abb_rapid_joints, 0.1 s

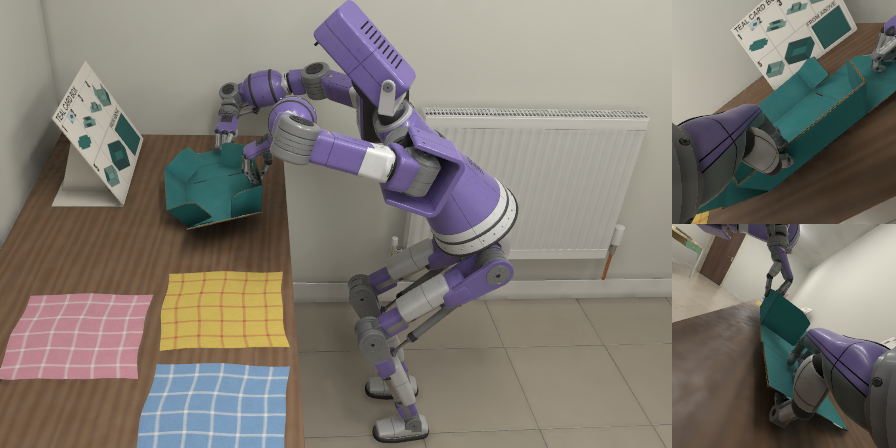R joints -59 121 75 53 164 -82 -105, 556 -329 17, 6 43 -90, 12 89 44, 27, tips 16 18 106, 16 77 108, 7 44 75, -10 40 66. L joints 147 14 -101 118 69 -84 107, 467 -56 101, 0 0 -100, -100 0 0, 0, tips 16 -40 124, 20 -52 126, 5 -51 124, -12 -49 122. Torso joints 267. Base. Camera 471 1662 1051, -11 -84 -54, -99 9 6
T_ROB_R: MoveAbsJ [-59.4,121.1,74.7,52.9,164.2,-81.6,-105.3], vmax, fine, tool0;
T_ROB_R: g_MoveTo 27.4;
T_ROB_R: Set_thumb [15.8,17.8,106.3];
T_ROB_R: Set_index [16.0,76.7,107.5];
T_ROB_R: Set_middle [6.6,43.6,74.7];
T_ROB_R: Set_ring [-10.1,40.4,66.0];
T_ROB_L: MoveAbsJ [146.9,14.1,-101.1,118.1,69.1,-84.5,106.8], vmax, fine, tool0;
T_ROB_L: g_MoveTo 0.0;
T_ROB_L: Set_thumb [15.9,-39.8,123.6];
T_ROB_L: Set_index [20.0,-52.5,125.8];
T_ROB_L: Set_middle [5.0,-51.1,124.3];
T_ROB_L: Set_ring [-12.0,-49.0,121.5];
Set_torso [267.2];
Set_base [0.0,0.0,0.0];

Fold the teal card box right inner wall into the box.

T_ROB_R: g_MoveTo 27.6;
T_ROB_R: Set_thumb [15.8,17.8,106.2];
T_ROB_R: Set_index [15.9,76.9,107.6];
T_ROB_R: Set_middle [6.6,43.6,74.8];
T_ROB_R: Set_ring [-9.8,40.2,66.7];
T_ROB_L: MoveAbsJ [146.7,14.0,-101.2,118.1,68.9,-84.5,107.0], vmax, fine, tool0;
T_ROB_L: Set_thumb [18.1,-67.8,109.7];
T_ROB_L: Set_index [19.4,-31.4,115.7];
T_ROB_L: Set_middle [5.0,-43.1,119.6];
T_ROB_L: Set_ring [-11.7,-45.0,119.3];
Set_base [0.0,-0.1,0.0];
